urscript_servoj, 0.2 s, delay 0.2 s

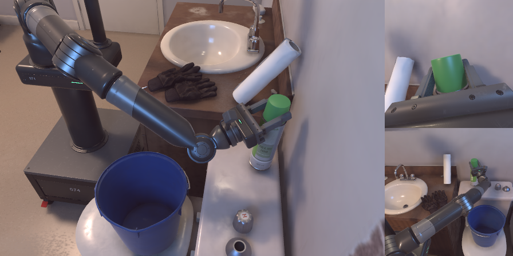R joints -41 83 44 46 84 62 -135, 384 830 530, -43 83 35, 89 46 -2, 57. Camera 992 699 1023, -71 -11 -70, -15 99 0
servoj([-0.7110, 1.4554, 0.7634, 0.8052, 1.4653, 1.0856, -2.3589])
rq_move(124)

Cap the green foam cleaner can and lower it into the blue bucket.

servoj([-0.5723, 1.3787, 0.7941, 1.0682, 1.4875, 1.1026, -2.5004])
rq_move(131)
